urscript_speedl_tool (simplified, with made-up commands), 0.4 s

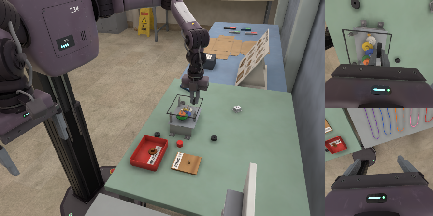R -281 351 358, 0 100 0, -53 0 -85, 110. L 117 589 884, 0 100 0, 94 0 -34, 11. Base. Camera 711, -3 58 82, 100 5 0

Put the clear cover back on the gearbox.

right: speedl(in_tool([0.000, 0.000, 0.000, 0.00, 0.00, 0.00]), a=5)
right: rq_move(0)
left: speedl(in_tool([-0.002, -0.001, 0.024, 0.00, 0.00, 0.00]), a=5)
left: rq_move(254)
set_base([0.000, 0.000, 0.000])
